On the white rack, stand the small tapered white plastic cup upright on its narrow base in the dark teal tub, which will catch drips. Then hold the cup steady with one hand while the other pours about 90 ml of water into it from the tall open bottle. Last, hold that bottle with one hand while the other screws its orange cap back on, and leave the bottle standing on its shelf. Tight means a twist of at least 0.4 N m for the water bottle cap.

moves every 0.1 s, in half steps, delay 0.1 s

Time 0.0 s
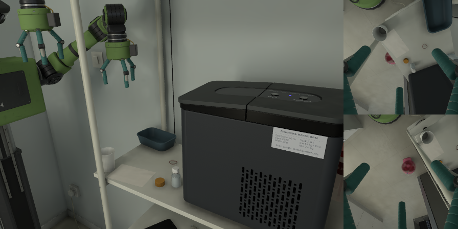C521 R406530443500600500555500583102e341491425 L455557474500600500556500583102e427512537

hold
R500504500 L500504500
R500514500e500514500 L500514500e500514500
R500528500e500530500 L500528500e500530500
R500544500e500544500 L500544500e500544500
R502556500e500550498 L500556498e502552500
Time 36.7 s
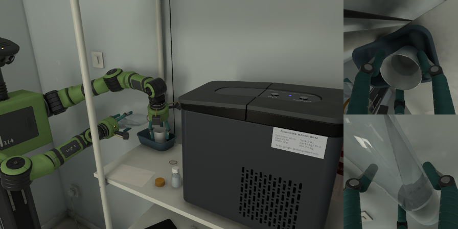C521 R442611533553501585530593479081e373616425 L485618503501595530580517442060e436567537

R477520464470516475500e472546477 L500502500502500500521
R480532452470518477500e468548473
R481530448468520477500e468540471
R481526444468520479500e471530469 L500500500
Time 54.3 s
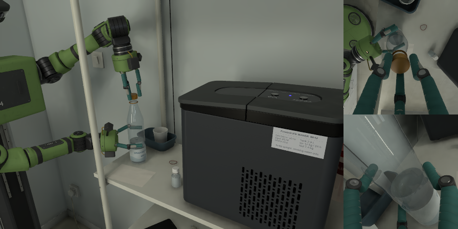C521 R467612476599505511511501401081e360600423 L464566472511599505598488514033e431518534

hold
L500502500
hold
hold
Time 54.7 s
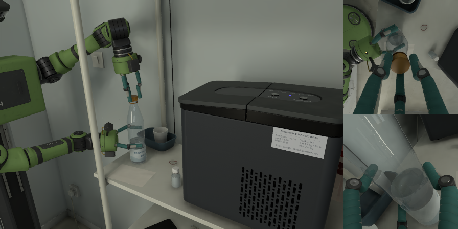C521 R467612476599505511511501401081e360600423 L464567472512599505598488514033e432518534

L500502500500500502511
hold
hold
hold
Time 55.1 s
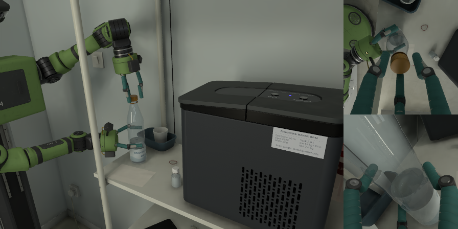C521 R467612476599506511511500401081e360600423 L464568472511599505598489514044e432519534

L500500500498496502500
L500500500495486508500
L500500502493476511500
L500500502493468515500
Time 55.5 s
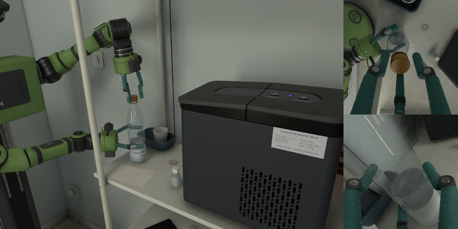C521 R467612476599505511511501401081e360600423 L464567472508600504598492519044e432519534

L500500500493456513500e500500498
L500500500495436510500
L500498500498414504500
L500498500500392500500e492486497
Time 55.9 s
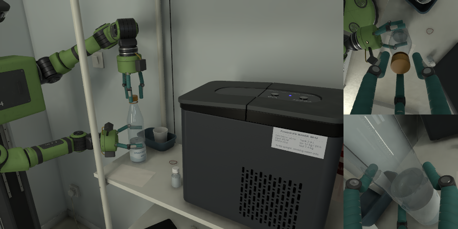C521 R467612476599506511511500401081e359600423 L464567473500600500587500549044e432519534

L500500500500378498500
L500500500500370498500
L500500500500368500500e490484497
L500500500500368500500
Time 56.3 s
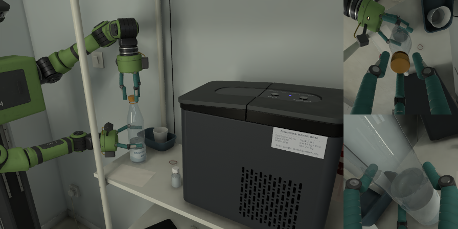C521 R467612476599505511511501401081e360600423 L464567473500600501530499595044e431517533

L500498500500368498500
L500500500500368498500
L500500500500370500500
L500500500500370500500
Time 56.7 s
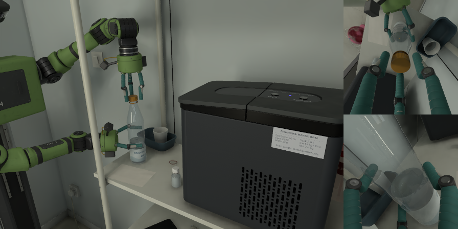C521 R467612476599505511511501401081e360600423 L464567473500600501451500587044e429514533

L500500500500378500500e502502502
L500500500500394498500
L500500500500418500500
L500500500500444500500
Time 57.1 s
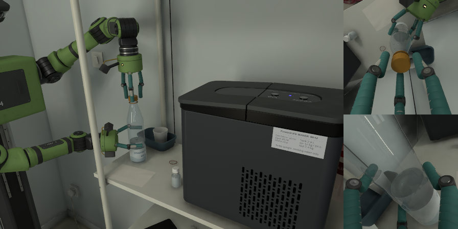C521 R467612476599506511511501401081e359600423 L464567473500600501406500533044e429514532

L500500500500466500500
hold
hold
hold
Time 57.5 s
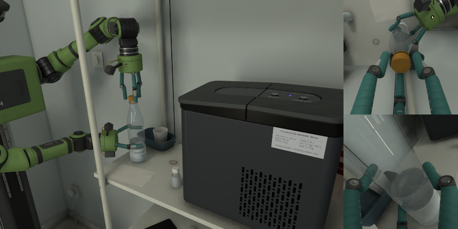C521 R467612476599506511511501401081e359600423 L464567473500600501401500513044e429514532

L500500500498500500478
hold
hold
hold
